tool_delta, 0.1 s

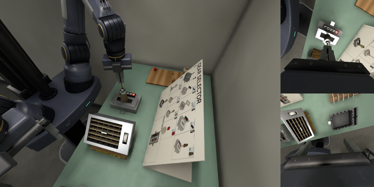R -243 308 79, 0 100 0, -45 0 -89, 110. L -97 395 431, 0 100 -2, 100 0 3, 4. Base. Camera 592, -2 75 66, 100 2 0

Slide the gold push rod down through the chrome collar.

R500500500 L500500527500500500496 B500500500
